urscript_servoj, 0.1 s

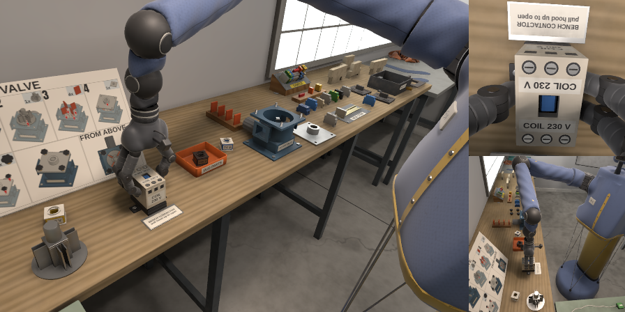R joints 105 15 -113 100 -67 10 109, 743 44 923, 1 2 -100, 43 90 3, 49, tips 0 -35 175, 15 36 178, -15 36 178. Torso joints 694. Base. Camera 364 575 1424, 24 -81 -54, -93 -34 10
servoj([1.8302, 0.2628, -1.9744, 1.7386, -1.1767, 0.1761, 1.9062])
rq_move(173)
set_thumb([0.000, -0.035, 0.175])
set_index([0.015, 0.036, 0.178])
set_middle([-0.015, 0.036, 0.178])
set_torso([0.694])
set_base([0.000, 0.000, 0.0000])

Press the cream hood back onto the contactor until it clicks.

servoj([1.8277, 0.2679, -1.9740, 1.7471, -1.1731, 0.1699, 1.9093])
rq_move(198)
set_thumb([0.000, 0.006, 0.158])
set_index([0.015, 0.001, 0.166])
set_middle([-0.015, 0.001, 0.166])
set_base([0.000, 0.000, 0.0001])
